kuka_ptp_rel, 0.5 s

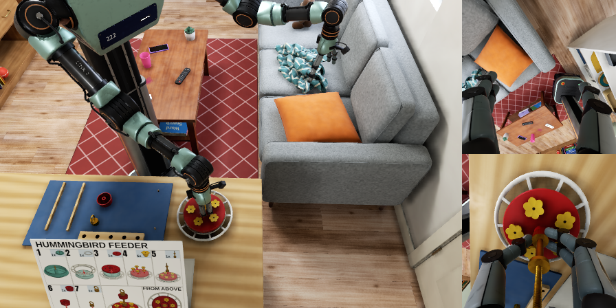R joints 35 -7 50 -6 -87 31, 592 -179 82, -4 0 -100, 89 -45 -4, 18, tips 0 -18 145, 12 17 146, -12 17 146. L joints 45 31 59 23 -106 74, 598 486 276, 0 0 -100, 0 -100 0, 126, tips 0 75 145, 12 -74 147, -12 -74 147. Torso joints 932. Base. Camera 1045 -491 1111, -42 43 -80, 74 67 -3

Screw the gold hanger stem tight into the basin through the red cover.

R: PTP_REL {A1 0.87, A2 -0.03, A3 -1.60, A4 -0.13, A5 0.58, A6 56.55}
R: GRIP(2.6)
R: SET_thumb({thumb_x 0.0, thumb_y -1.4, thumb_z 1.2})
R: SET_index({index_x 0.0, index_y 1.3, index_z 0.8})
R: SET_middle({middle_x 0.0, middle_y 1.0, middle_z 0.6})
L: PTP_REL {A1 0.05, A2 -0.03, A3 -0.07, A4 -0.05, A5 0.02, A6 -0.01}
